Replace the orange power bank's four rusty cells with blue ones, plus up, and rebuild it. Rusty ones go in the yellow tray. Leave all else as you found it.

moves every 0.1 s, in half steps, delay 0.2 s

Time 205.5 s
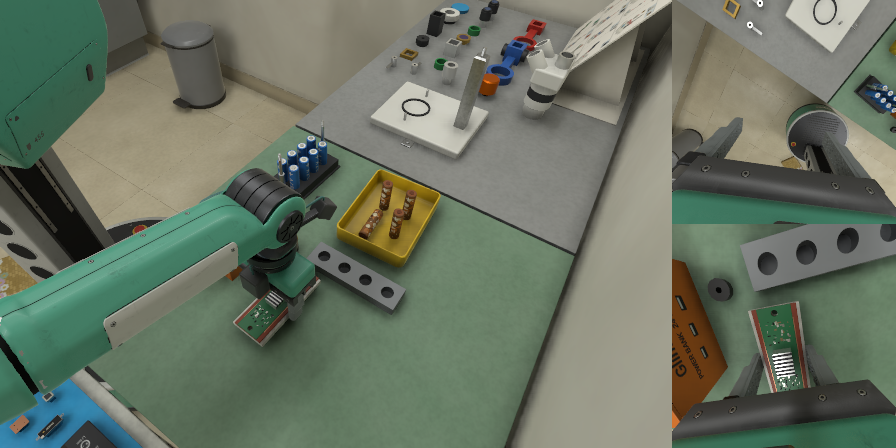C550 R483639328500600500580500440057e420565261 L493572481500600500481500402110e436549548

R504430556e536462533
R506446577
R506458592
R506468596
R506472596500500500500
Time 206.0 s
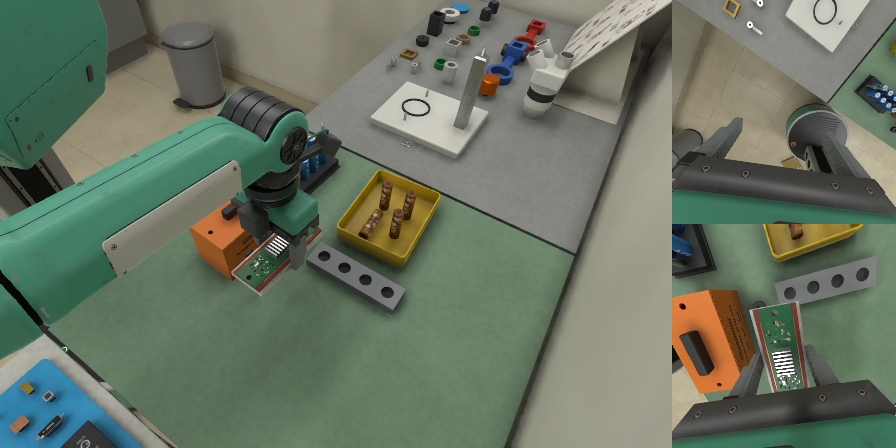C550 R485620340500600500580500440058e427556267 L493572481500600500481500402110e436549548

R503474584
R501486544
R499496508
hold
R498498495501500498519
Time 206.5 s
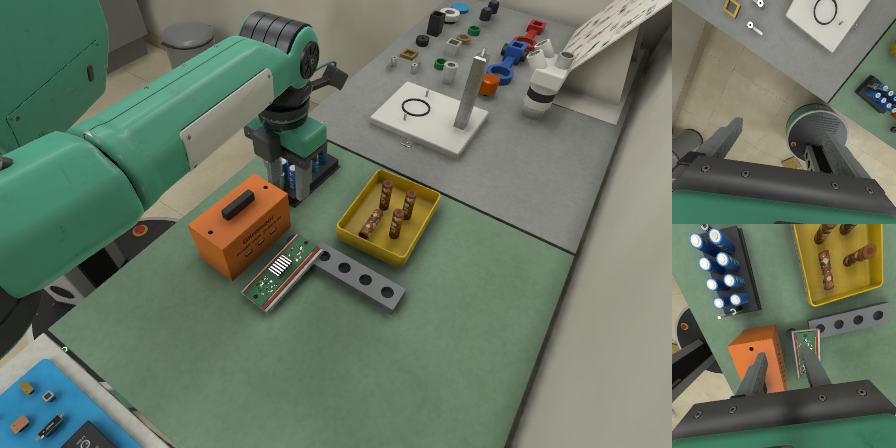C550 R486613363500600500580500439046e440553281 L493572482500600500481500402110e436549548

R499498478502500494500
R499496452504502491500
R499496432505504485500
R499502428505502483500
R498522445505502489500
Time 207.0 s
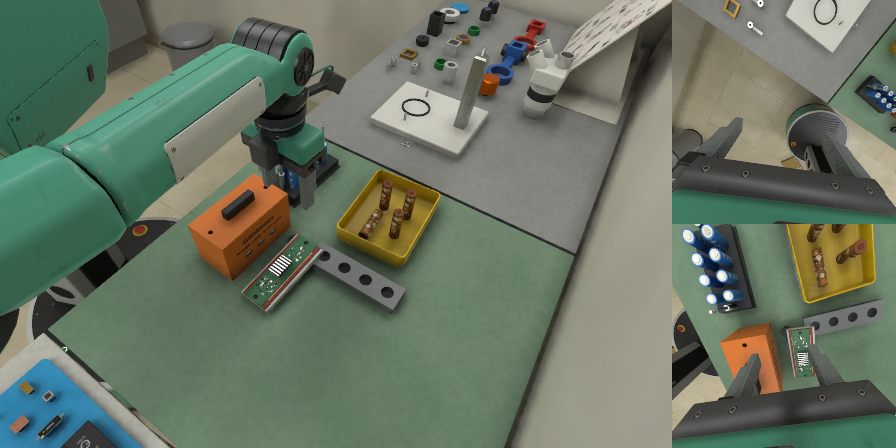C550 R486613358503600501579498439065e436553276 L493572482500600500481500402110e436549548

R499544467503502493500
R500558485
R498564495
R496558498e506522502
R497546501
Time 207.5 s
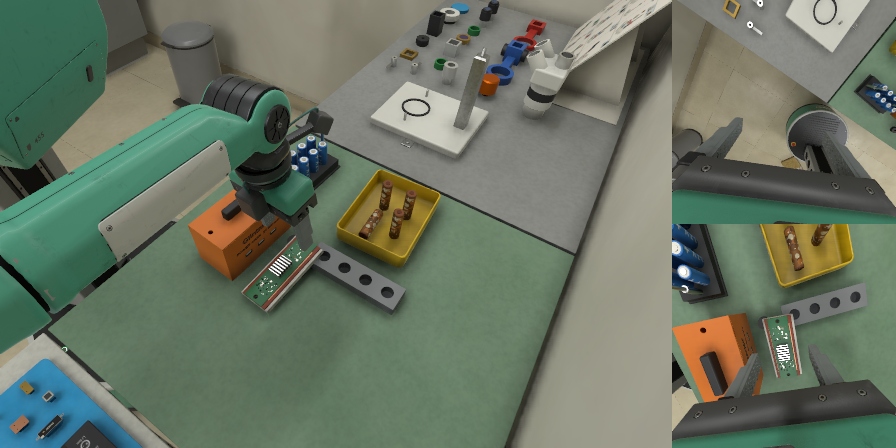C550 R487621345514599505578492437065e426559266 L493572481500600500481500402110e436549548

R498524499
R498506499
hold
hold
R498512499
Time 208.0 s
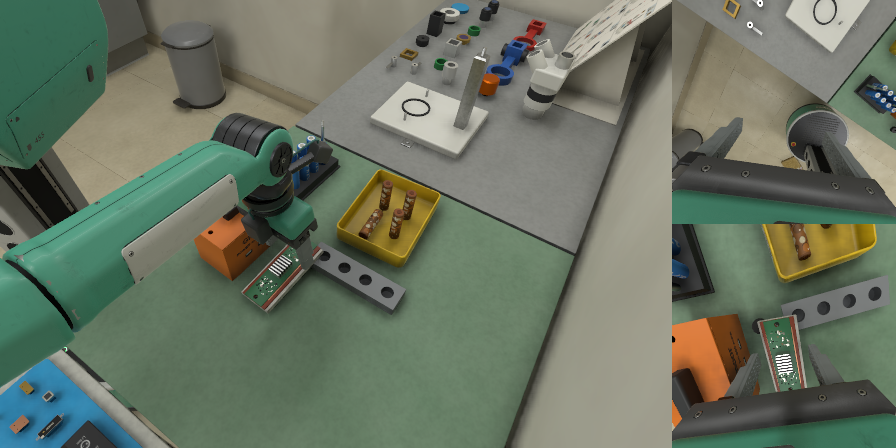C550 R487632345514599504578492437065e427563266 L493572481500600500481500402110e436549548

R498526499
R498530499
R498526499
R498522499
R498520499
